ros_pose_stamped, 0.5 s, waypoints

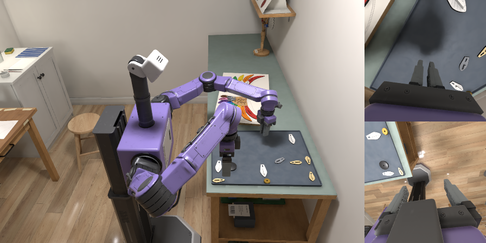R 376 -196 1152, 0 0 -100, 0 -100 0, 94. L 598 254 934, -1 0 -100, 47 -88 -1, 16. Base. Camera 331 -945 1893, -11 80 -59, 99 9 -6
right_pose: {position: {x: 0.3764, y: -0.1960, z: 1.1515}, orientation: {x: -1.000, y: -0.001, z: -0.001, w: 0.000}}
right_gripper: {position: 0.0940}
left_pose: {position: {x: 0.5980, y: 0.2540, z: 0.9336}, orientation: {x: -0.970, y: -0.244, z: 0.003, w: 0.002}}
left_gripper: {position: 0.0155}
base: {forward: 0.0000, left: 0.0000, turn_left: 0.000}

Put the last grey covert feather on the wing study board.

right_pose: {position: {x: 0.3763, y: -0.1953, z: 1.1508}, orientation: {x: -1.000, y: -0.001, z: 0.000, w: 0.001}}
left_pose: {position: {x: 0.6460, y: 0.1311, z: 0.9150}, orientation: {x: -0.957, y: -0.289, z: 0.002, w: 0.002}}
